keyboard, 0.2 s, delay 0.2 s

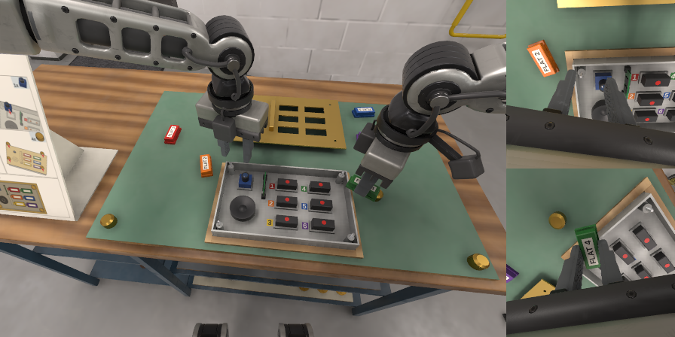R 202 359 234, 1 100 0, -60 0 -80, 21. L -34 363 311, 0 100 0, 93 0 -36, 37. Base. Head 0 53. Camera 449, 0 80 60, 100 0 0

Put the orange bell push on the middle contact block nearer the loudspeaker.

R> a19 f12 w9 q9 x21 L> a22 f9 w5 q9
